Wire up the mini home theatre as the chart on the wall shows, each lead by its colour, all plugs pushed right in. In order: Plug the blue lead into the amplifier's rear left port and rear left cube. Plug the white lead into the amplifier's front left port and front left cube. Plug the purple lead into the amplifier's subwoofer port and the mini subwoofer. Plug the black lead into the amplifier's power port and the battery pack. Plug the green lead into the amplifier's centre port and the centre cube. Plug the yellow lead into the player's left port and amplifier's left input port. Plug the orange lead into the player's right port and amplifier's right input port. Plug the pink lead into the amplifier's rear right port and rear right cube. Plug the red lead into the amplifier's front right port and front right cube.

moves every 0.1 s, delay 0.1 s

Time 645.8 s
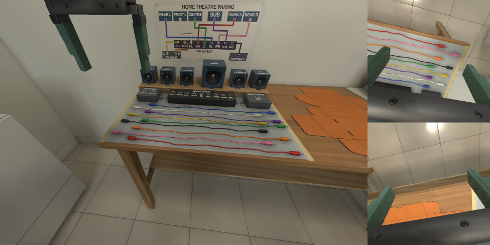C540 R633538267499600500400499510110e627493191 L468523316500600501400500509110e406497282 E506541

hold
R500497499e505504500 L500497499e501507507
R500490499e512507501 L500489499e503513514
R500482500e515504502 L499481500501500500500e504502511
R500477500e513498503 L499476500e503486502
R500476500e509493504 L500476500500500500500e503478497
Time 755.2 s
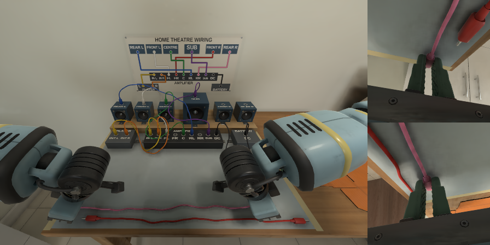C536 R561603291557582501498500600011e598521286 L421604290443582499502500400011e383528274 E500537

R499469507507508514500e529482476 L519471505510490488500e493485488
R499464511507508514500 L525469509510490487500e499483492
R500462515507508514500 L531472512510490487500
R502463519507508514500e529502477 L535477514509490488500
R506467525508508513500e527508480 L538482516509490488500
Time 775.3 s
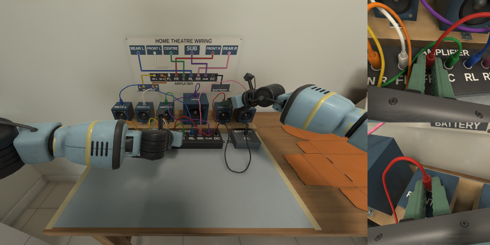C536 R548577395455553572585500553011e606545287 L491596361520553582597500476011e410546293 E500537

R500503500 L500503500e502493501
R500500500 L500501500
R500499500 L500499500
hold
hold
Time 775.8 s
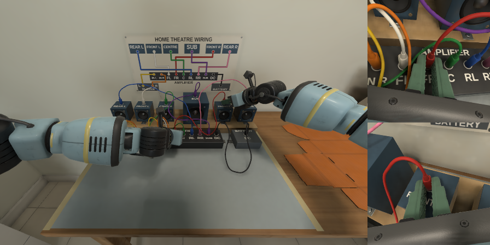C536 R547576394456556570585501553011e606544286 L491595360520556580597500476011e410543292 E500537

hold
R500500499500500500510 L500499500500500500510
R500500499500500500508 L500499500500500500508
hold
R501500499 L499501499
R503497495 L498500498
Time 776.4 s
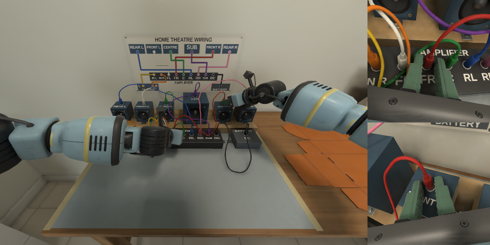C536 R547576394456556570585501553019e606544286 L491594360520556580597500476019e410543292 E500537

R507492488 L498498496
R512485476 L498494491
R516481466e532484476 L497491486
R517481460 L495488481
R516484456500499500540 L494486477500500500540
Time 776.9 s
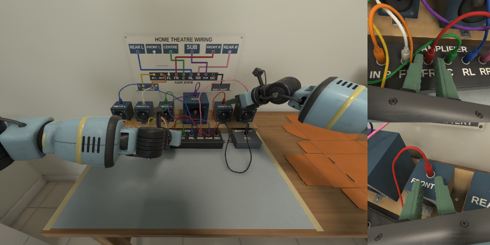C536 R553571384456556570585500553019e616539278 L490592356520556580597500476019e408541291 E500537

R514492454499499500540 L493486474500500500540e488489494
R512498453499499500536 L492487473500500500540e487488493
R509506453 L491488472500500500527e488492493
R506514453 L491490472e488493493
R504521453 L489495471e489497493
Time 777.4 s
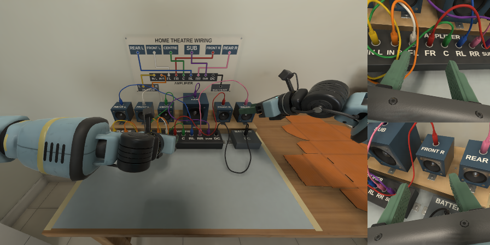C536 R560567359456556570585500553060e633538260 L486585342520556580597499476060e400537287 E500537

R502522455 L488498472e488498492
R501525456 L486504474e488502492
R501524457500500500500 L487507477e489505493
R501527458 L489510481e490507494
R500525461 L491509486e492505495
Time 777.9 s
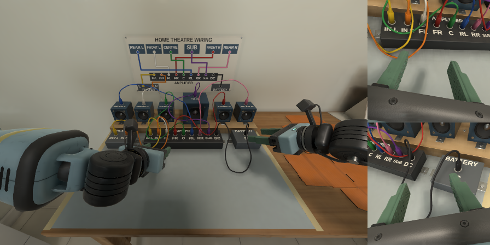C536 R562579334456556570585500553060e643543242 L479585326520556580597499476060e393536283 E500537

R500519471 L494507491
R500514482 L496505495
R500506492
L500501500
hold
